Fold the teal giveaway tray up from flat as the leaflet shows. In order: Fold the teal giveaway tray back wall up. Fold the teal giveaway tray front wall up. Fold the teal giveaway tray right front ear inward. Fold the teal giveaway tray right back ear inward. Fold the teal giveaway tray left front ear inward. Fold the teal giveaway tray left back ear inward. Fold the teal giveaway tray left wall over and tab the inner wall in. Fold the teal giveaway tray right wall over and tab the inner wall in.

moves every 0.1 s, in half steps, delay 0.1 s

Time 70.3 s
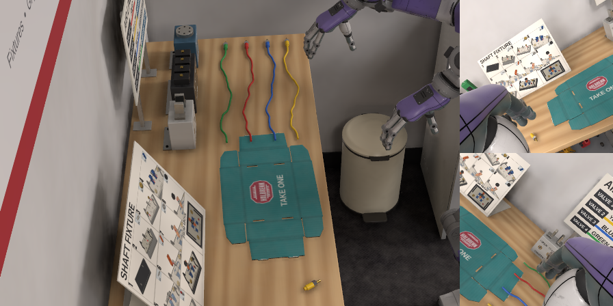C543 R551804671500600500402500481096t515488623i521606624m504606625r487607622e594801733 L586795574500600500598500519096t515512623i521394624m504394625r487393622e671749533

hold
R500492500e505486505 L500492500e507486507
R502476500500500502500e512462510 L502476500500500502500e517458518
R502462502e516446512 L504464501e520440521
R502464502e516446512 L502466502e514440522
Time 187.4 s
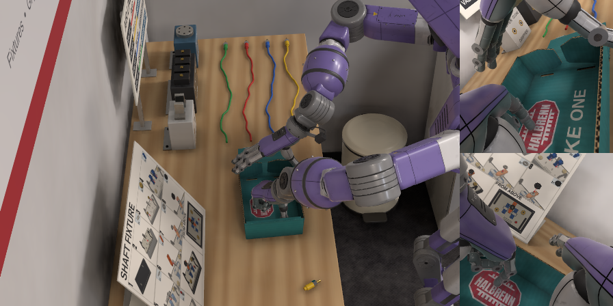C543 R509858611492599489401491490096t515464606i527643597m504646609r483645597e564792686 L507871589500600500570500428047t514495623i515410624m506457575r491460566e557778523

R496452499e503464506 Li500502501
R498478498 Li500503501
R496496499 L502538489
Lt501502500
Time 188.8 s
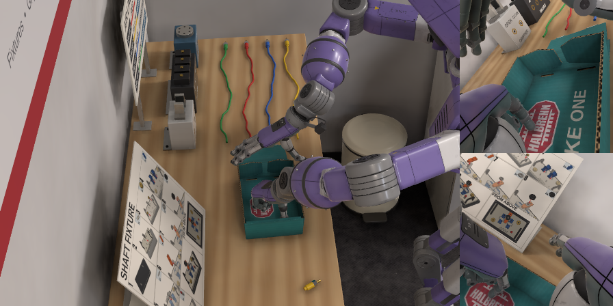C543 R508850610492599489401491490096t515464606i527643597m504646609r483645597e564786687 L506871589500600500570500428047t514496623i515410624m506457575r491460566e557778523

Rt501509509i493483516m500448517r501475518
Rt502516513i491471522m501409492r504423517
Rt499519513i492471519m502416459r507402480 Li501504501
Rt501515508i495479511m502454454r506428450 Lt499500501
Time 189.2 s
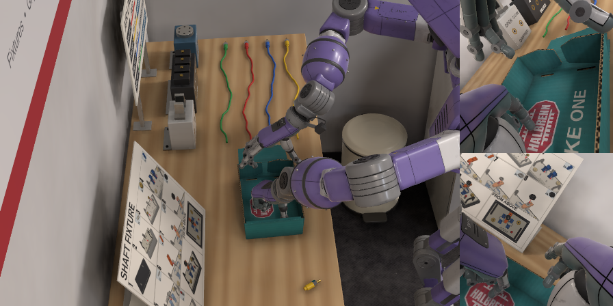C543 R508850610492599489401491490096t516475617i519621616m505569617r485589620e564786687 L507871589500600500570500428047t514495623i515410624m506457575r491460566e557778523

Ri498489505r504473453
Rt500504502m501498493
Rm500500494r500500494 Li502504501
hold
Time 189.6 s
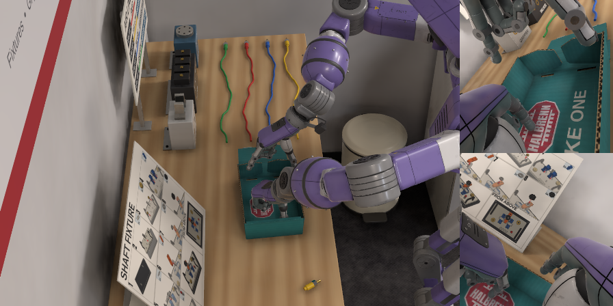C543 R508850610492599489401491490073t516487623i515606623m506544579r490540568e564786687 L506871589500600500570500428047t513496623i515411624m506457575r491460566e557778522

R496504515499504496500t500510502i500489502m500500497
R495506547498516490500t500514502i500484501 L504536489
R493508572496526485500t500514501i500484497 L504534489
R492510578496528485500i500488490e518496540
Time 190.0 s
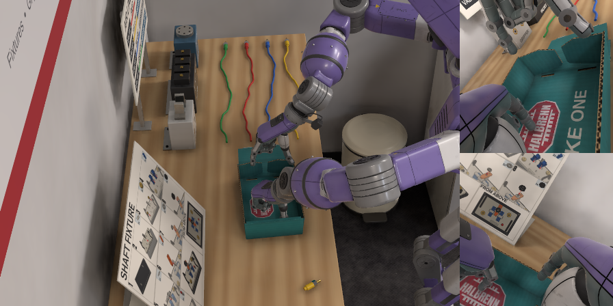C543 R508851615495599488400494496060t515495624i516595625m506544574r490540566e565786690 L506871589500600500570500428047t514495623i515411624m506457575r491460566e557778522

R494510578497528484500i500490484e518494536
R494510576497528484500t500500497i500497492e520498535
R494510576496530485500t500505493i500498494e519500533
R494512574496530486500t500510485e519502531
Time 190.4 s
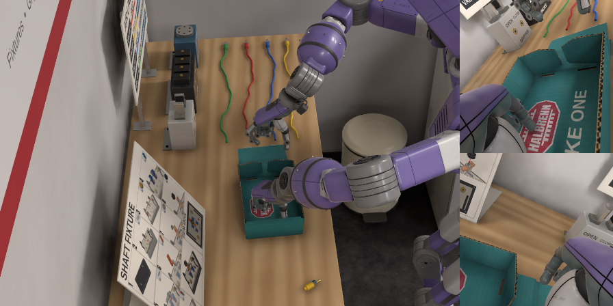C543 R508852632504599485402506517043t515504624i516580611m506544574r490540566e569786698 L506871589500600500570500428047t514495623i515411624m506457575r491460566e557778522

R494516564498530488500t501513492i500495498m500500499e514504522
R492520550499530492500t499498500i500500499m499500500
R492526538499532494500t499499497m500500501
R492530526500532498500t499503497i500496499m500500499r500500499 Lt499500501
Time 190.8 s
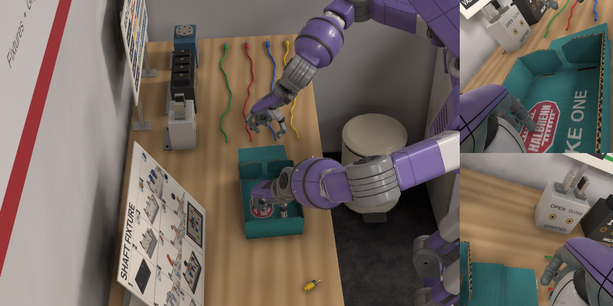C543 R507856647508598481410515542033t516513616i516578609m506544574r490540566e572787703 L506871589500600500570500428047t514496623i515411624m506457575r491460566e557779522

R489530522502532500500t501515495i502488497m500500497r500500497
R491530520502532500500t500501496i500501500m500499500r500500501 Li501504500
R492524515500526500500m500500501r500500501
R495514507500512500500m500500502
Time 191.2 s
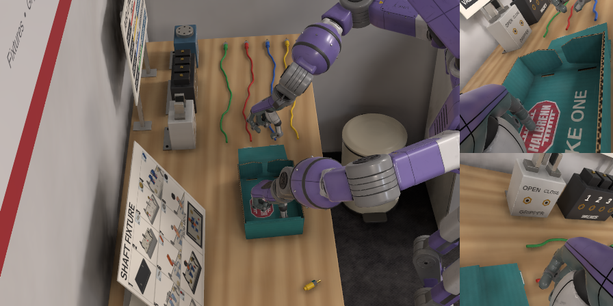C543 R506862652503598479423516562024t516519610i516574608m506543573r490540565e571791702 L506871589500600500570500428047t514496624i515411624m506457575r491460566e557778522

hold
hold
hold
Lt499501500
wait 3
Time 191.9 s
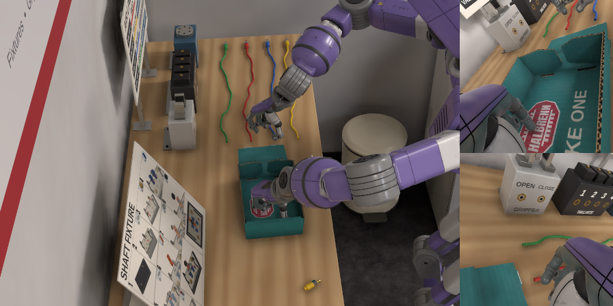C543 R505863653503598479425516564031t515515608i516579609m506543574r490540566e571792702 L506871589500600500570500428047t514496623i515411624m506457575r491460566e557778523

R499536496e494510491 Li501504501
R499566496
R497562496
R497546496
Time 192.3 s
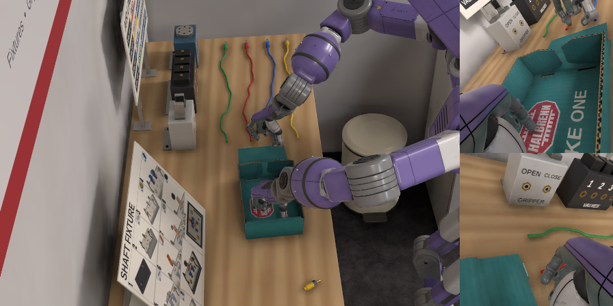C543 R506870652503598479425516564031t515515608i516579609m506543574r490540566e570795700 L506871589500600500570500428047t514496623i515411624m506457575r491460566e557778522

R498522490
R499508484
R499506480
R499504482 Lt499500501
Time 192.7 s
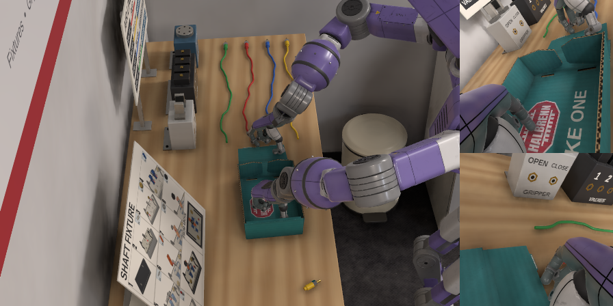C543 R506875651502598480425515565032t515515608i516579608m506543574r490540566e570798698 L506871589500600500570500428047t514496623i515411624m506457575r491460566e557778522

R499500484500500498500
R498496486i500498502
R496492486i500497501
R496486488i500496501 Lt500499500i502503500
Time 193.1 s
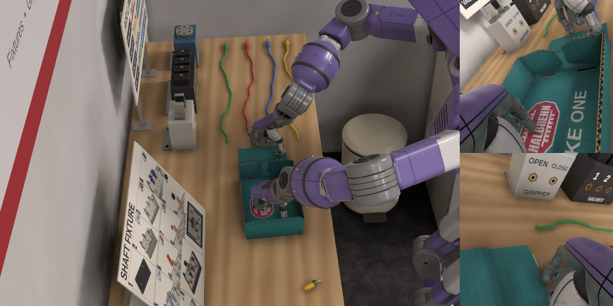C543 R506874650502598480426515566033t515515608i515583610m506543574r490540566e569798697 L506871589500600500570500428047t513496624i515411624m506457575r491460566e557778522

R496482486i501494500
R498480486i501493499
R497480484i501492498e495482495 Li502502501
R497480480
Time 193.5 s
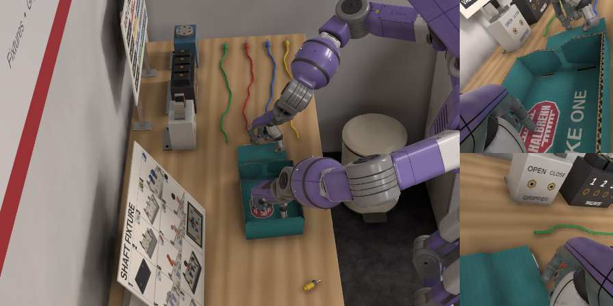C543 R506870649502598480426515566034t515515608i515583610m506543574r490540566e569797697 L506871589500600500570500429047t514496623i515411624m506457575r491460566e557778522

R499482478i501491498 Lt500498501
R498482474
R498488472504496499500i501491498 Lt500497501
R498492472510496498500i501491499
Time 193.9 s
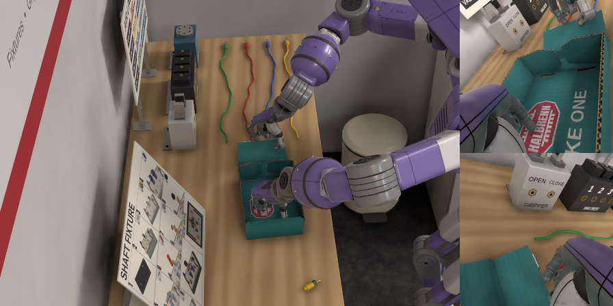C543 R506866646502598481426515566032t515515608i515581609m506543574r490540566e568793696 L506871589500600500570500429047t514496624i515411624m506457575r491460566e557778522

R495496468512498498500i501491499
R493500467510500500500
R491506469510500500500
R492512477508500501500
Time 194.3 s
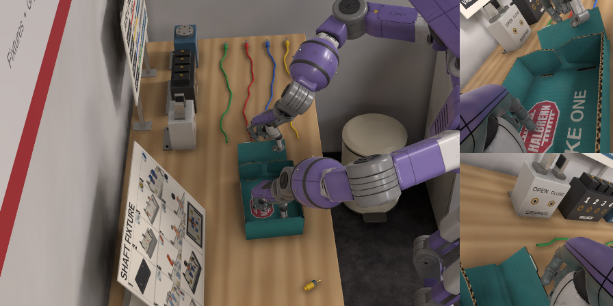C543 R505864642500599489427508568029t515515608i516575607m506543574r490540566e565792690 L507871589500600500570500429047t514495624i515411624m506457575r491460566e557778522

Ri500499502 Li502502500
R495502495502500500500i500501501
R495502497i500502501 Lt499497500
Ri500502501
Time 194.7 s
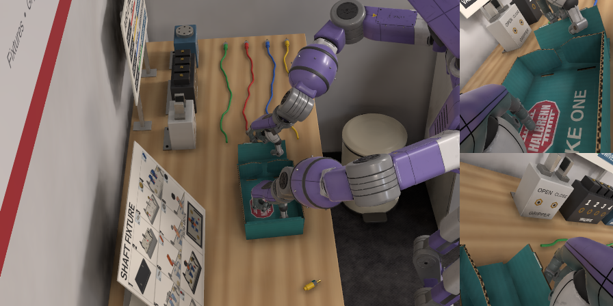C543 R504865640500600493427505568029t515515609i516575609m506543574r490540566e563793686 L506871589500600500570500429047t514495624i515411624m506457575r491460566e557778522

Ri500502501
Rt501504498i500502500
R496504501504502499500i500502500 Lt500496501i501503501
hold
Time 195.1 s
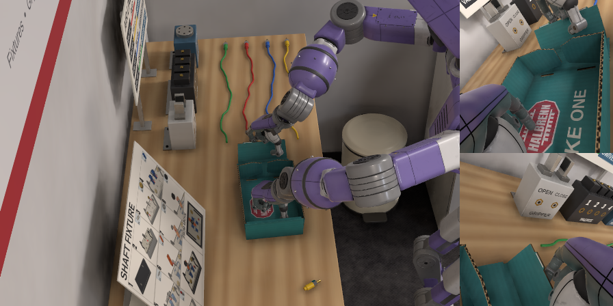C543 R504865640500600493427505568030t516516608i516578610m506543574r490540566e563793686 L507871589500600500570500429047t514495623i515410624m506457575r491460566e557778522

R496504501504502499500t501505500i500501500
R496504503506504499500t501504500
R496504503506504499500 Lt500495501
R496504501506502499500
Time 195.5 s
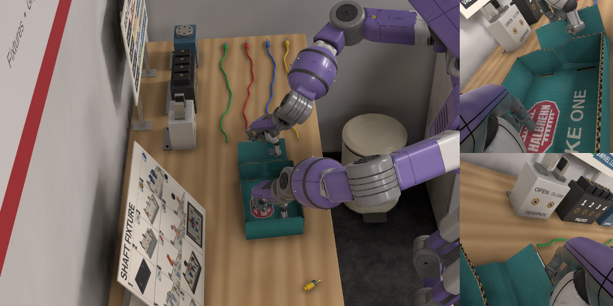C543 R504865641500600496429503570025t517521607i515580610m506543574r490540566e563793684 L507871589500600500570500428047t514495623i515410624m506457575r491460566e557778522

R496504501506502499500 Li501503501
R496504501504502499500t500501500
R496504501502502500500t499500499i500495499m500500499
Rt500507498i502487497m500500497r500500497
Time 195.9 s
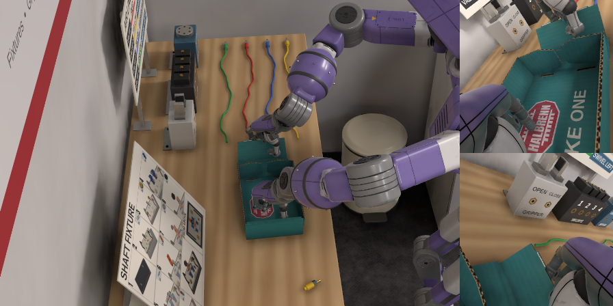C543 R504866642500600500430500572024t517523607i515580610m506543574r490540566e562793682 L507871589500600500570500428047t514495624i515410624m506457575r491460566e557778522

Rt501514495i503480493
Rt501516495i503480493m500500497r500500497
Rt501513496i503482491m500500497r500500497
Rt501511497i502487494m500500497
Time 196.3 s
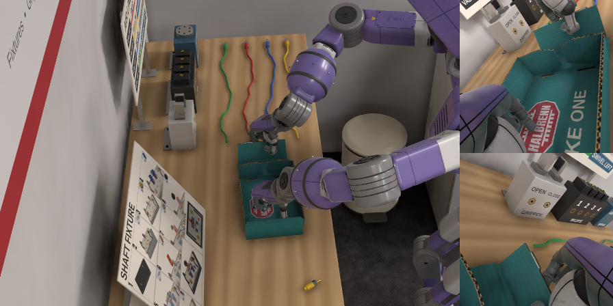C543 R504866642500600500431500572001t518537602i518563605m506543569r490540563e562793682 L507871589500600500570500428047t514495624i515411624m506457575r491460566e557778522

Rt502509498m500500497r500500497 Li502503500
Rt501509497i502489496m500500497r500501497
Rt500510495i502487494m500500497 Lt501494501
Rt499510494i503485493r500501498 Lt500494500
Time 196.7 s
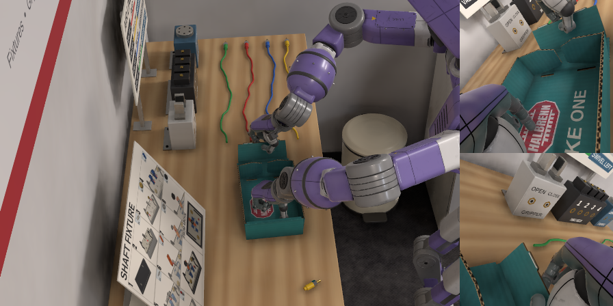C543 R504866642500600500431500572000t520542603i518561605m506543565r490541559e562793682 L507871589500600500570500428047t514495624i515411624m506457575r491460566e557778522

Rt499511493i503484492m500501498r500501498
R499498494t500512493i504483491
R499490492t500513492i504482490m500501499r500501499
R498484490r500501499 Lt500493501i501504500
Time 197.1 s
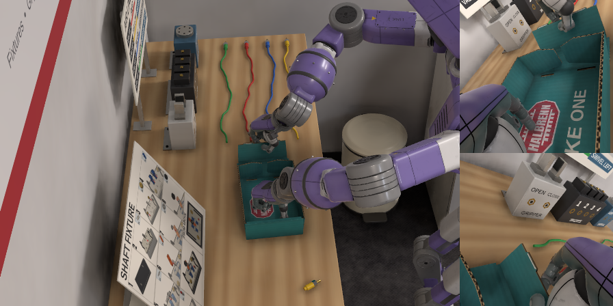C543 R504865642500600500431500572000t520542603i518561606m506544563r490542557e562793682 L507871589500600500570500428047t514495623i515410624m506457575r491460566e557778522

R500478488t499514491i504482489
R499474484e496478490
R499472480 Li501504501
R500472476 Lt501492501i501504501
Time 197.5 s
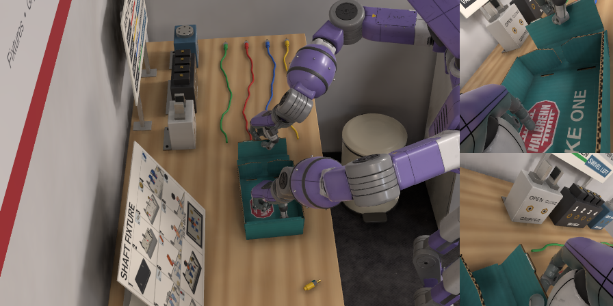C543 R504859639500600500431500572000t521542604i518560607m506545563r490543556e562790681 L507871589500600500570500428047t514495623i515410623m506457575r491460566e557778522

R500474474
R499476470
R499478466
R501484465
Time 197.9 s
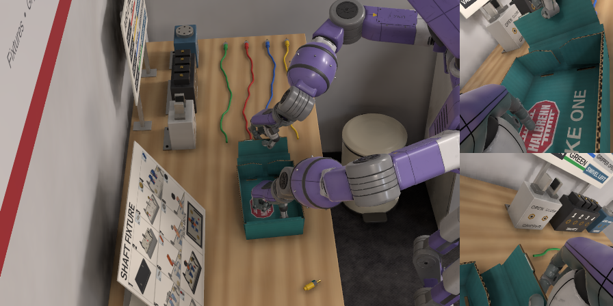C543 R505854634500600500431500572000t521542605i518560607m506545563r490543556e561787678 L507871589500600500570500428047t514495624i515410624m506457575r491460566e557778522

R499488468 Li501505501
R499492478 Lt501492500
R498498488
Rt498514489i504482488
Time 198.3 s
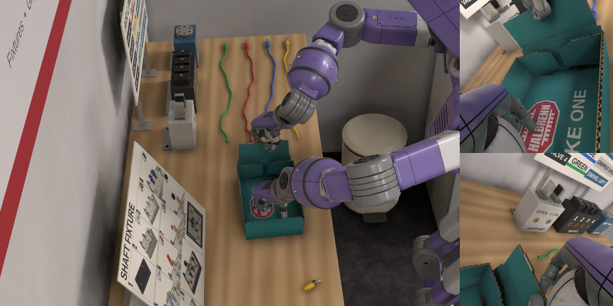C543 R505851628500600500431500572000t521542605i518560607m506545563r490543556e560786673 L507871589500600500570500428047t514495623i515410624m506457575r491460566e557778522

hold
Rt498512491i503484490
R496504513498496498500t499506496i502493496
R496508529498494498500t500499500i499500500
R499514535497486496500i499501500 Lt501492501i501506501
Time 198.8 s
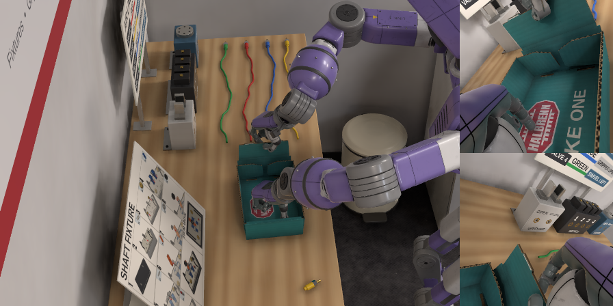C543 R505851628501600500431500572000t521542605i519560608m506545563r490543556e560786674 L507871588500600500570500428047t514495623i515410624m506457575r491460566e557778522

R507518533495478495500t499498500i499502500e514496552
R512516524495476495500t500497500i500503500
R510510513497480494500t500494500i500504499m500500501
R507510507497482494500t498486501i499511499m500499505r500498505 Li501506500
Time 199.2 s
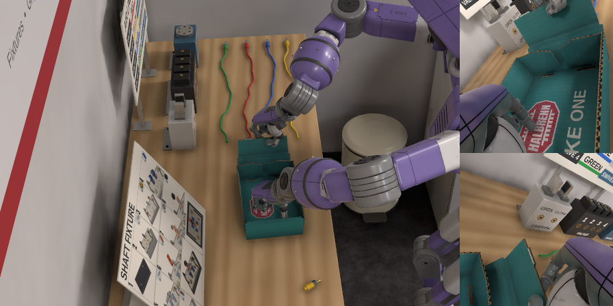C543 R507853635503600498423504563000t521541605i518562608m506545563r490543556e563786684 L507871589500600500570500428047t514495623i515410624m506457575r491460566e557778522

R507510505495482495500t497483502i498517499m500500506r500497506
R511510502495476495500t495480504i496523506m500500506r500497507
R516508501497468494500t496484509i498520514m500500506r500499505
R518506499499464496500t497484514i499512516m500500503r500500504 Lt501491500
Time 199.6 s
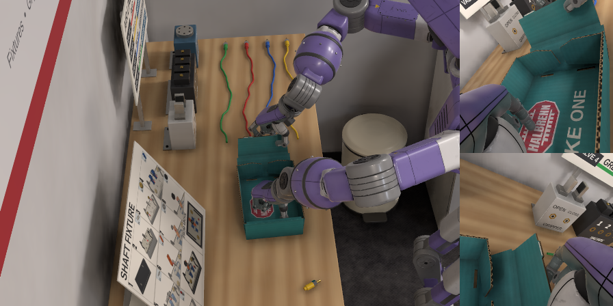C543 R510855636508600496413509548025t518522607i516581609m506544569r490540562e565786690 L507871589500600500570500428047t514495623i515411624m506457575r491460566e557778522

R517502495500464498500t499489513i501502511m500500503e515492528
R513500494500464498500i502497506m500500503e514488526
R507496495500464500500i502496503m500500504
R503494493500464502500m500500502
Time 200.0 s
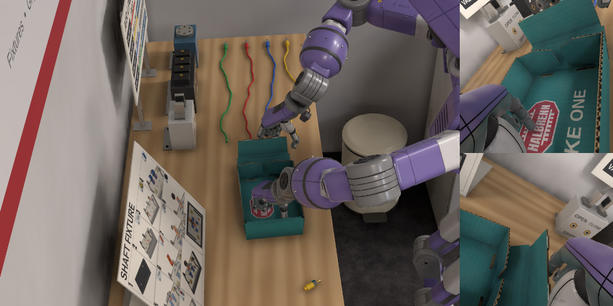C543 R515855636510599498403511522048t515506623i515593625m506544573r490540566e568785696 L507871589500600500570500428047t514495623i515410624m506457575r491460566e557778522

R501494494500464502500t500498500m500499500
R499496494499464506500m500500499
R497498492498464511500m500500499 Li501507501
R495502493498466514500i500498500
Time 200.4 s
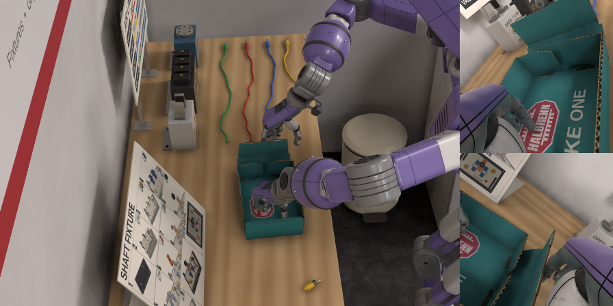C543 R515854635508600501400508499048t516505623i516592627m506544575r490540566e571785701 L507871589500600500570500428047t514495623i515410624m506457575r491460566e557778522

R491504491497468517500t499500500i500499499e513504520
R487508492495468517500 Li502508501
R483508495493470519500
R481510497491470520500i500503499
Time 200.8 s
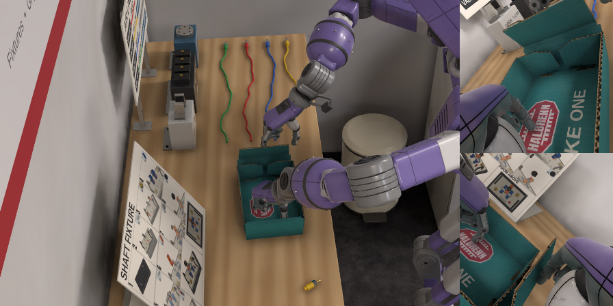C543 R514854633495600499405495470047t515504623i515589626m506544574r490540566e574786705 L507871588500600500570500428046t514495623i515410624m506457575r491460566e557778522

R481512497489470520500
R479514495489470520500i501503499
R479514493489472518500i501503500 Li501508500
R480514491488474514500i501503500
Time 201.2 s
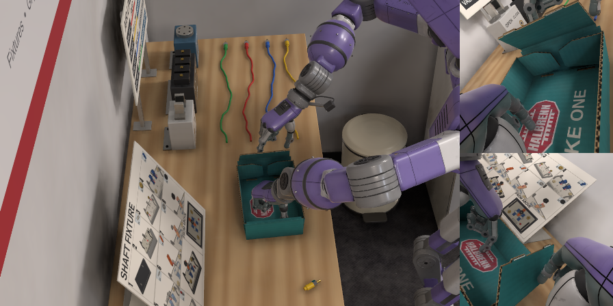C543 R510855632481597489416478451048t515504623i515590625m506544574r490540566e578792710 L507871588500600500570500428046t514495623i515410624m506457575r491460566e557779522

R486514486490480512500i500503500
R492512473497488505500
R496510462503496495500 Li501509501
R497510456510498486500e460460452
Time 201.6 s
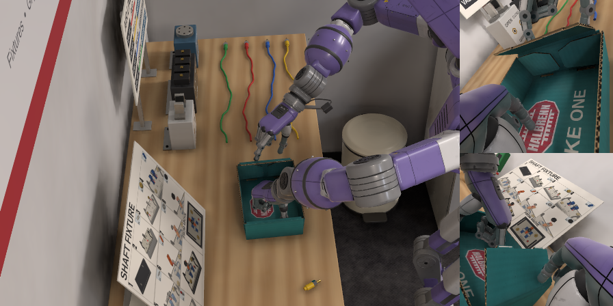C543 R507857630474595480426467441049t515504623i515592625m506544574r490540566e578795710 L507871589500600500570500428047t514495623i515410624m506457575r491460566e557778522

R497514458517496479500i502501500e451436433
R497518468519492477500i502499501
R497518480521488476500i502498501e464432427
R495516495521486478500i501497501e474450437
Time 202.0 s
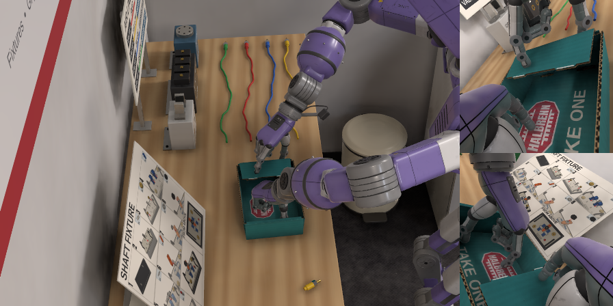C543 R508860621487598488426483435050t514504623i515595625m506544574r490540566e569785698 L507871589500600500570500428046t514495623i515410624m506457575r491460566e557778522

R497514505521482480500t501504501i500494501e484484460
R500512510521478480500t501515501i500484501m500500497r500501498e488510478
R502508512521476480500t502526499i501472500r500500497e492522487 Lt501491500
R500504512520474483500t502527496i502471497m500500497r500500497e492522485
